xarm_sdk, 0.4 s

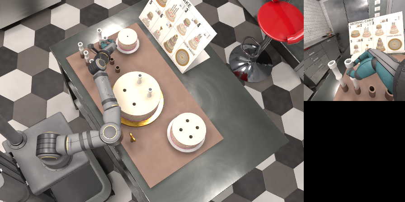R 526 343 151, 11 82 -56, 99 -13 1, 6, tips 13 25 104, 13 50 105, 5 37 54. Base. Camera 129 -463 1570, 27 28 -92, 83 -54 8
arm.set_servo_cartesian([526.5, 343.4, 151.1, 179.4, -56.2, 83.1])
arm.set_gripper_position(62)
arm.move_thumb(13.1, 25.2, 104.2)
arm.move_index(13.1, 50.0, 105.4)
arm.move_middle(5.4, 37.3, 54.2)
base.move(0.0, 0.0, 0.0)

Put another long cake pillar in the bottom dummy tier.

arm.set_servo_cartesian([521.4, 320.7, 218.1, 179.4, -56.6, 83.1])
arm.set_gripper_position(0)
arm.move_thumb(13.6, 34.9, 101.9)
arm.move_index(14.5, 40.1, 102.2)
arm.move_middle(5.4, 37.2, 53.3)
base.move(0.1, -0.1, 0.0)
